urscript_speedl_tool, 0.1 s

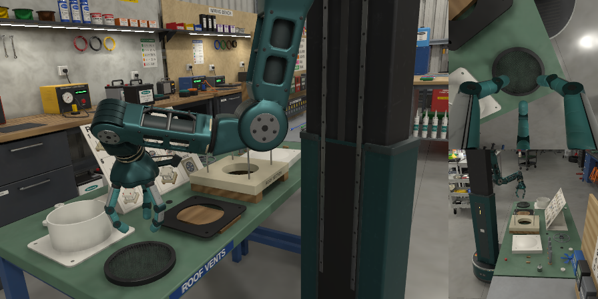R -197 323 655, 0 100 0, -7 0 -100, 56, tips 0 -37 152, 31 18 153, -31 18 153. Base. Camera 1233, -2 26 97, 100 6 0

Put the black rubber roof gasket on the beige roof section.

speedl(in_tool([0.000, 0.000, 0.000, 0.00, 0.00, 0.00]), a=5)
rq_move(159)
set_thumb([0.000, 0.000, 0.000])
set_index([0.000, 0.000, 0.000])
set_middle([0.000, 0.000, 0.000])
set_base([-0.004, 0.000, 0.00])
